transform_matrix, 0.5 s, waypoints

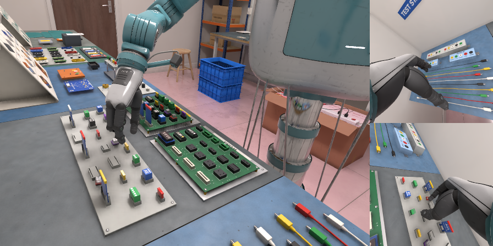R 438 -362 89, 2 2 -100, 100 6 2, 19, tips 15 21 125, 15 67 126, 7 44 74. L 491 113 307, 0 0 -100, -100 0 0, 96, tips 15 12 123, 21 -106 124, 4 -106 125. Base. Camera 801 -83 356, -82 -33 -47, -40 91 5
right matrix: -0.064 0.998 0.018 0.438 0.998 0.063 0.025 -0.362 0.023 0.020 -1.000 0.089; gripper: 0.019; thumb: 0.015 0.021 0.125; index: 0.015 0.067 0.126; middle: 0.007 0.044 0.074
left matrix: 0.001 -1.000 0.000 0.491 -1.000 -0.001 0.001 0.113 -0.001 0.000 -1.000 0.307; gripper: 0.096; thumb: 0.015 0.012 0.123; index: 0.021 -0.106 0.124; middle: 0.004 -0.106 0.125
base: 0.000 0.000 0.000

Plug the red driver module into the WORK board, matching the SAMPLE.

right matrix: -0.375 0.926 0.035 0.500 0.927 0.374 0.023 -0.378 0.009 0.041 -0.999 0.084; gripper: 0.003; thumb: 0.015 0.036 0.122; index: 0.017 0.054 0.122
left matrix: 0.001 -1.000 -0.001 0.491 -1.000 -0.001 0.000 0.113 0.000 0.001 -1.000 0.307
